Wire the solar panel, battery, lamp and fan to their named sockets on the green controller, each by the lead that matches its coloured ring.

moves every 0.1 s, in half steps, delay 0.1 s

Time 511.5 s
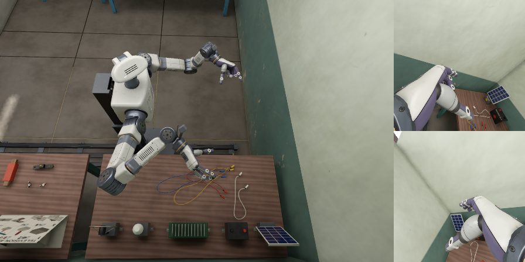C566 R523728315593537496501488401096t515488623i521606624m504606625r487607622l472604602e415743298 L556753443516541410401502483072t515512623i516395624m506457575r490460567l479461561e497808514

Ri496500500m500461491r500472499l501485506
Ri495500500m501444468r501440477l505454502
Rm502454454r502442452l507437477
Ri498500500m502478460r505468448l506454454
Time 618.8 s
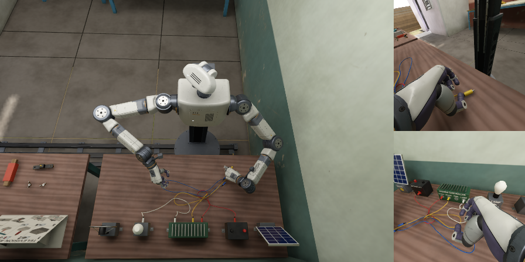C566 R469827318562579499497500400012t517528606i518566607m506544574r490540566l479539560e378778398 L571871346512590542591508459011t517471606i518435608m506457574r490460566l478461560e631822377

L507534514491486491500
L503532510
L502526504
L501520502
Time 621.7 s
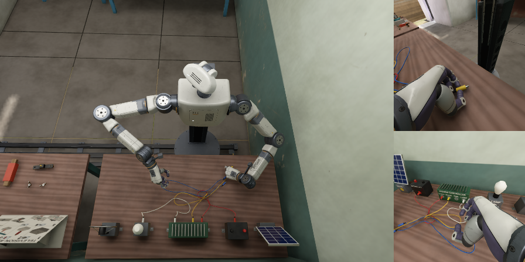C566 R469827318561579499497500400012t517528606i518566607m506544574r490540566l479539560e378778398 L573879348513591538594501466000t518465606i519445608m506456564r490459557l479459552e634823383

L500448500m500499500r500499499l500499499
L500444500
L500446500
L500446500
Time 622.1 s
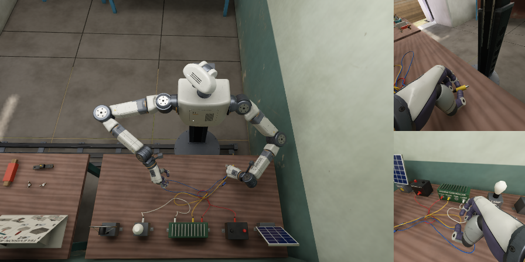C566 R469827318562579499497500400012t517528606i518566607m506544574r490540566l479539560e378778398 L573869349513591538594500466000t518465606i519445608m506455563r490458556l478458551e636820382

L500456500
hold
L500494500
hold
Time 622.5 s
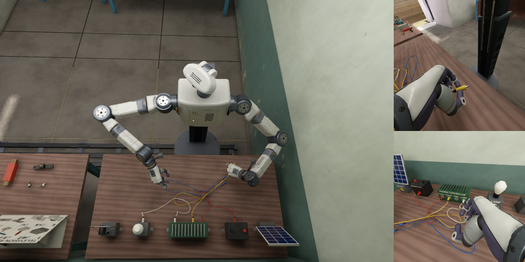C566 R469827318562579499497500400012t517528606i518566607m506544574r490540566l479539560e378778398 L572861348513591538594501466001t518465606i519445608m506455563r490458556l478458550e638817382

hold
B500496500
B500486500
B500476499
L493498499499500498500 B500474498
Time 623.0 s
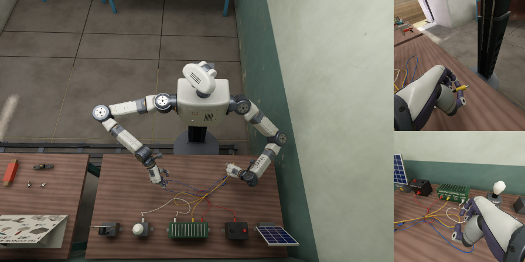C566 R466827318561579499497500400012t517528606i518566607m506544574r490540566l479539560e376778398 L570861348513591538594501466001t518465606i519445608m506455563r490458556l478458550e636817382

B500484499
L500500500
hold
hold
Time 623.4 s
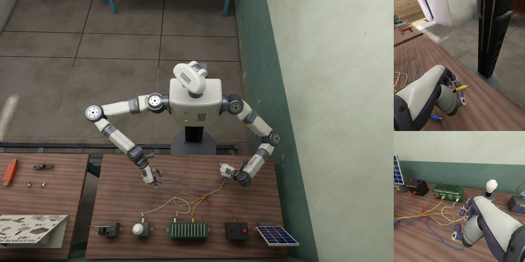C566 R458827318562579498497500400012t517528606i518566607m506544574r490540566l479539560e368778398 L562861348514591538594500466001t518465606i519445608m506455563r490458556l478458550e628817381

hold
hold
hold
hold
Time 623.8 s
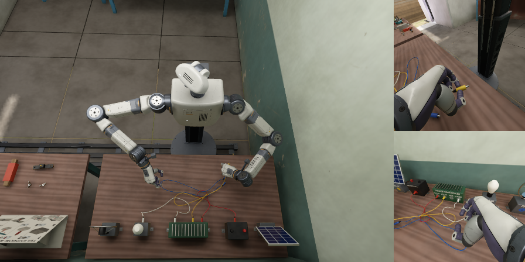C566 R459827318562579498497500400012t517528606i518566607m506544574r490540566l479539560e369778398 L563861348514591538594500466001t518465606i519445608m506455563r490458556l478458550e629817381

hold
hold
hold
L508500489499484498500
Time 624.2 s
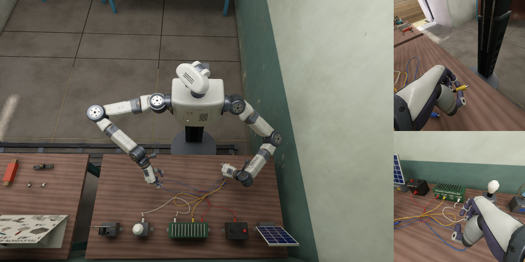C566 R460827318561579498497500400012t517528606i518566607m506544574r490540566l479539560e369778398 L564861348514592538594500466001t518465606i519445608m506455563r490458556l478458550e629817381

L520500478499468498500
L530500471499458498500
L528500472499460498500
L527498470498460496500
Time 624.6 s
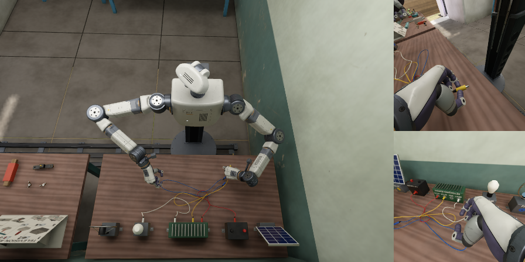C566 R460827318561579498497500400012t517528606i518566607m506544574r490540566l479539560e369778398 L567861344507592540599499486001t518465606i519445608m506455563r490458556l478458550e632815385

L526498471500460496500
L527500473501460497500
L528502472499460498500
L528502472498458496500
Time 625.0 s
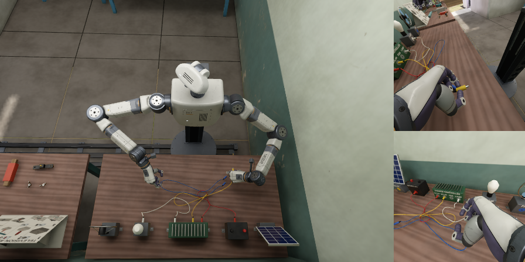C566 R459827318562579498497500400012t517528606i518566607m506544574r490540566l479539560e369778398 L572861338498591540599497514001t518465606i519445608m506455563r490458556l478458550e636812390

L526500471500458496500
L527500473501458497500
L527500473501460497500
L528502472501460497500
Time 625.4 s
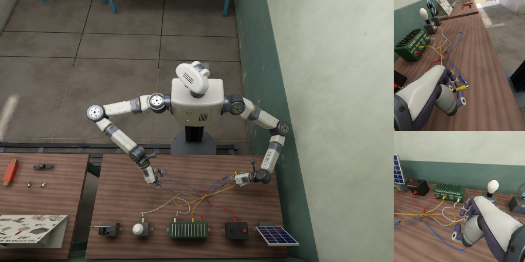C566 R460827318562579498497500400012t517528606i518566607m506544574r490540566l479539560e369778398 L577861333488592538591494541001t518465606i519445608m506455563r490458556l478458550e639809394

L526502471501460497500
L527502473501460497500
L527500473501460497500
L527500473501460497500
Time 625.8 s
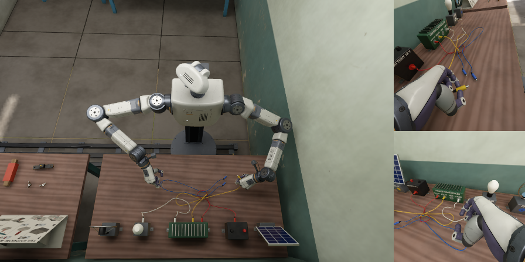C566 R460827318562579498497500400012t517528606i518566607m506544574r490540566l479539560e369778398 L582861327480591535576492565001t518465606i519445608m506455563r490458556l478458550e641806398

L527502473501458497500
L527502473501458497500
L527502473501458497500
L524502472503460496500
